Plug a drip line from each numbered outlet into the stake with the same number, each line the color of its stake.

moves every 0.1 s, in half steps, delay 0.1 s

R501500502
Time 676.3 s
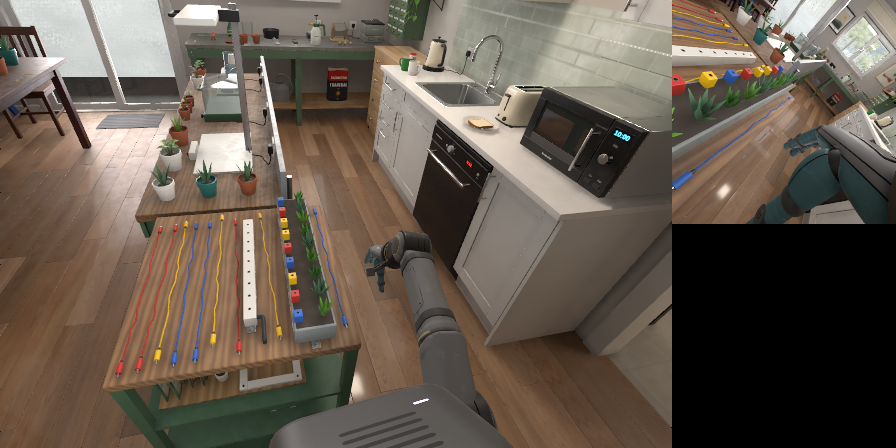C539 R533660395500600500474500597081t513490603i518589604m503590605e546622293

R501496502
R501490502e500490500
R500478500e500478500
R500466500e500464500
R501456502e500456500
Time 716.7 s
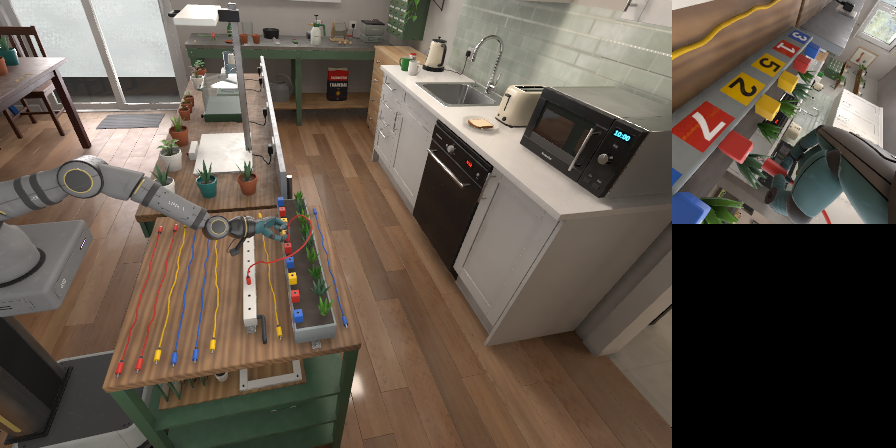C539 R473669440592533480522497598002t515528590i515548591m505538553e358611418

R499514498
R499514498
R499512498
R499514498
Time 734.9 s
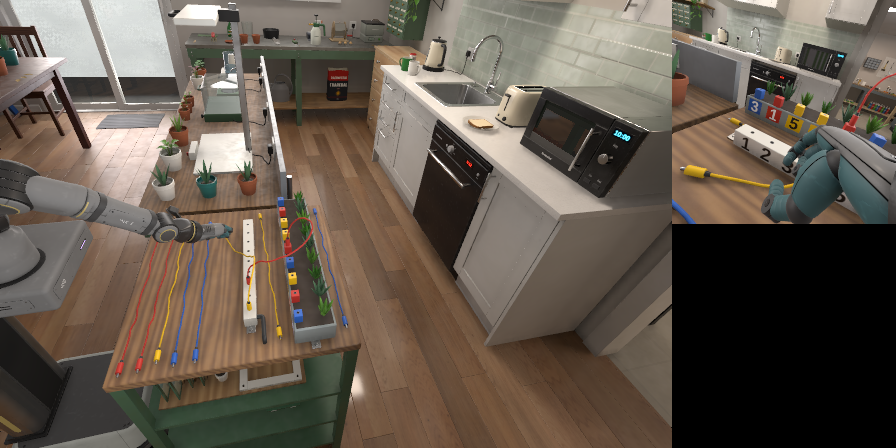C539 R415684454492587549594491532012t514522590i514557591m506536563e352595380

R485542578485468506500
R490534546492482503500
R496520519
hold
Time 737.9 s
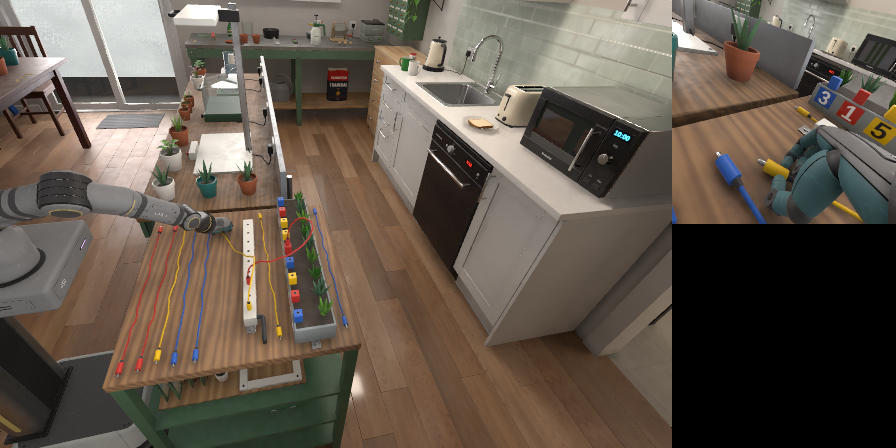C539 R407701477478591535584500554002t515528589i516548590m506536560e361609396

R505468494t502513494i503488494m500500497
R511434488499498498500
R528400474493494490500m500500497
R546380457484490477500t501513493
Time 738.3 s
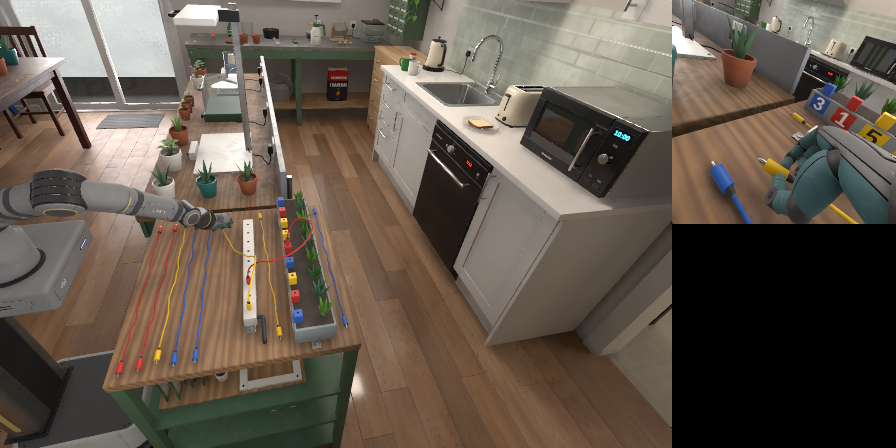C539 R408695476479591534584499554001t515528590i515547591m506536557e360607394

R563378440475486464500
R573386429470482455500m500500498
R580400422463478450500
R586414417461478447500
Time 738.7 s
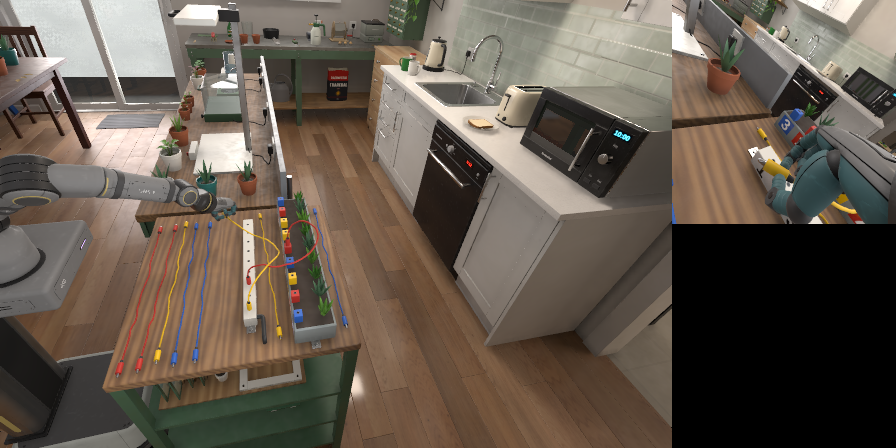C539 R420674465497598519578490562001t515528590i515547591m506536555e355596389

R588428416462478444500m500501499
R588438413462478444500e485486481
R588448413462478444500e492494481
R590456412462478444500e495500486
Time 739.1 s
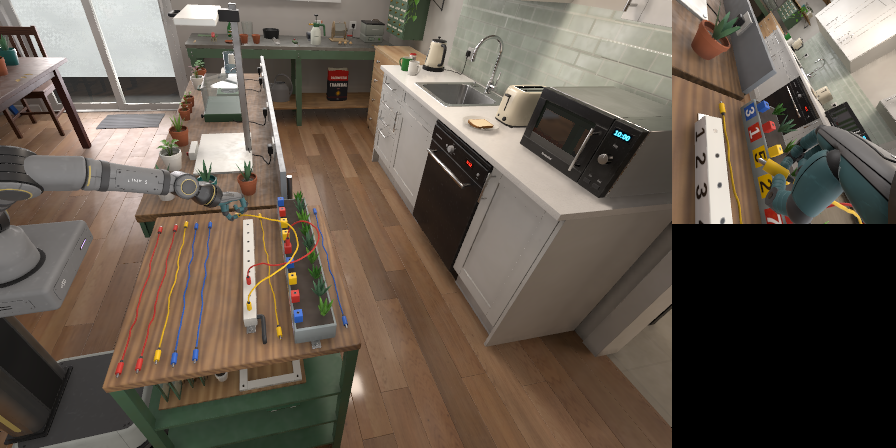C539 R436661450530595498563482575002t515528590i515547591m506537553e350591386

R590468412463478445500e501500497
R591476409463478445500e503498515
R591488409462476444500e507496546
R592494408462476444500e517508556
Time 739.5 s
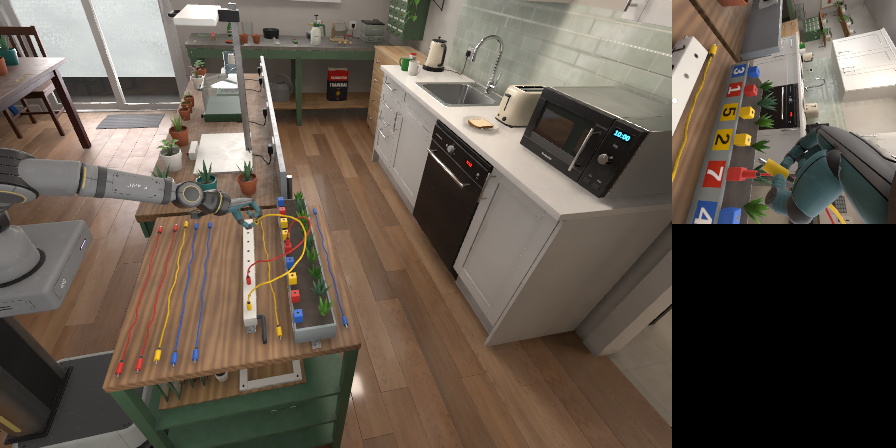C539 R454656433561578484546482587002t515528590i515547591m506537553e350591384

R595502409461476442500e529534543
R595516409462478444500e543566514
R588544413467482452500
R578564423477488463500
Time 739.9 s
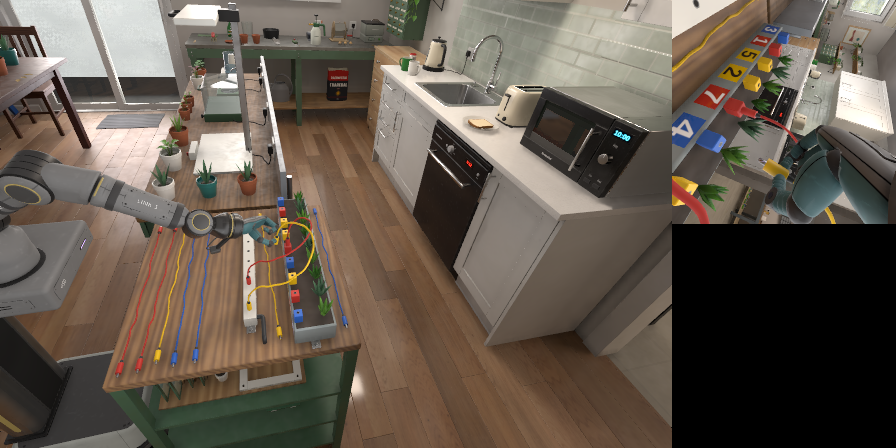C539 R471656418585548480527491596002t515528590i515547591m506537553e355596391

R552574445487492477500
R529566468t502514493i503486492m500501499
R511544488498500497500
R504522495
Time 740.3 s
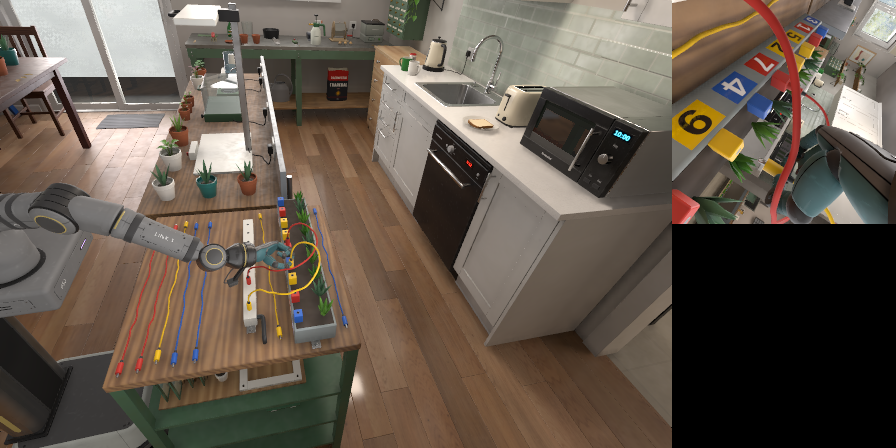C539 R480667409592535481521496598002t515528590i515547591m506538553e362613389

hold
hold
hold
hold
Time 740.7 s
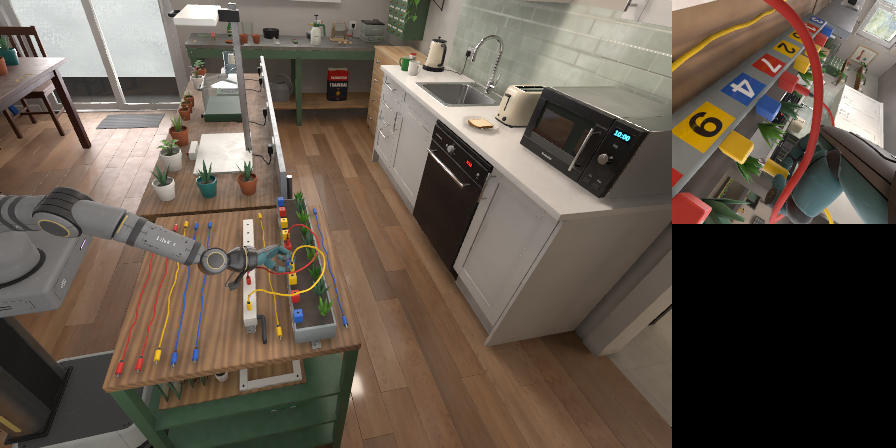C539 R480669408592534481522497598002t515528590i515547591m506538552e362616389

hold
hold
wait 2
R499506498499500496500
R497512499498500494500
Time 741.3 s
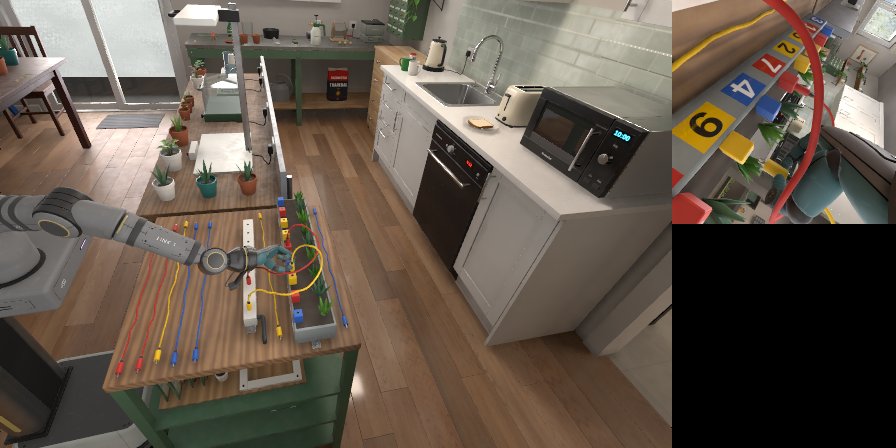C539 R480669408592534481522497597002t515528590i515547591m506538552e362616389

R497516499498500494500
R499512498
R499512498
R501512497
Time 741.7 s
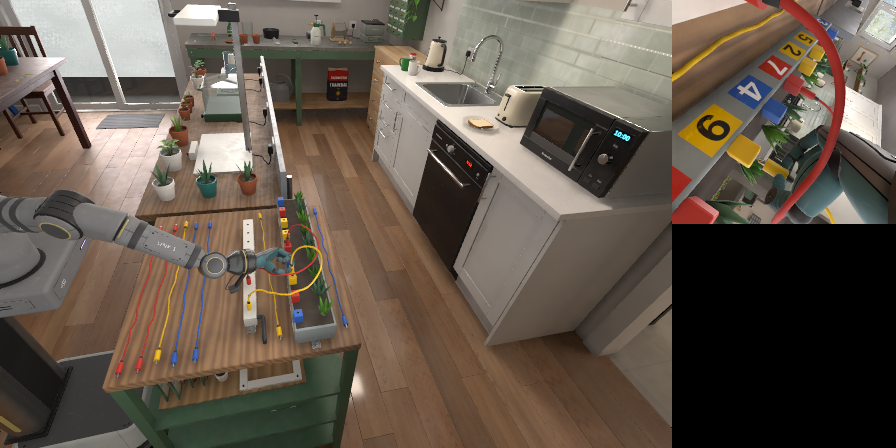C539 R480671408593531480522497598002t515528590i515547591m506538552e363617389

R499514498
R499516498
hold
hold
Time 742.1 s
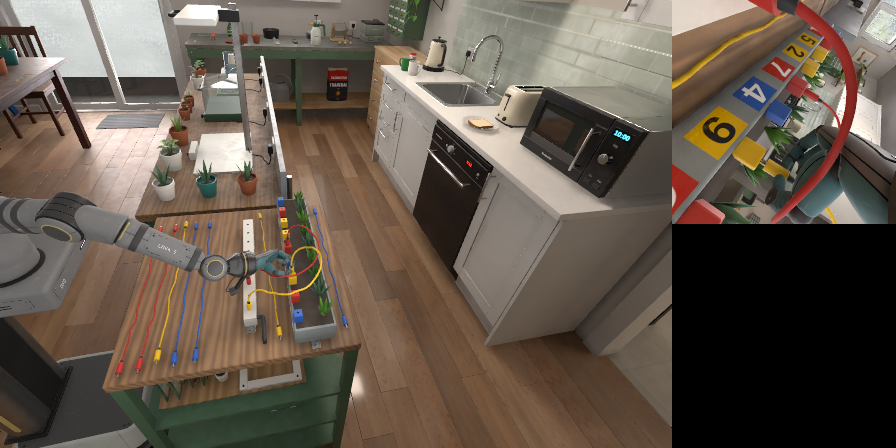C539 R480673408593531480522497598002t514528590i515547591m506538552e363619389

hold
R501508497
Rt503517490i504484489
R502510496t504523486i505479484
R502512496t504523485i505479483
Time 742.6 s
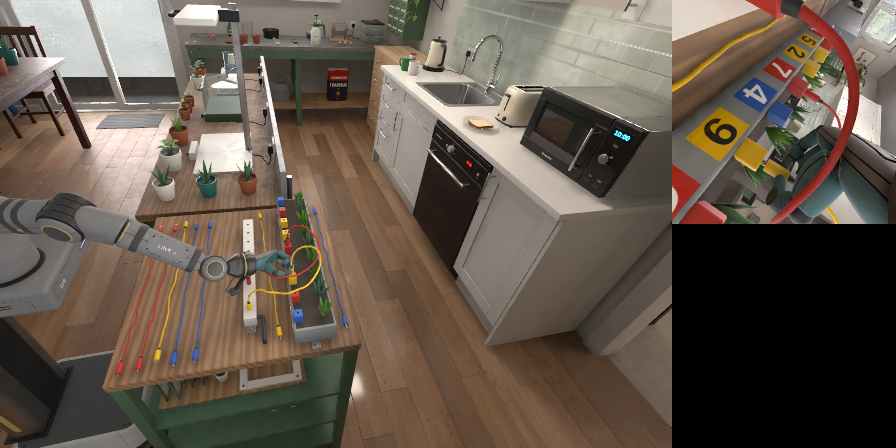C539 R480673408593531480522496598002t514528590i515547591m506538552e363619389

R502516496t504523485i505478483
R502522496t504523485
R502528496
R499532496
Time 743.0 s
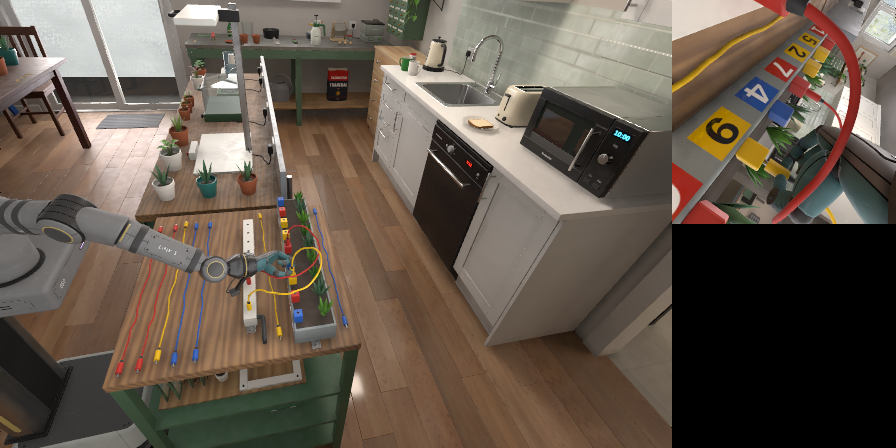C539 R480673408593531480522496598001t514529590i515548592m506538552e363620389

R499532496
hold
R501514497
R502504499
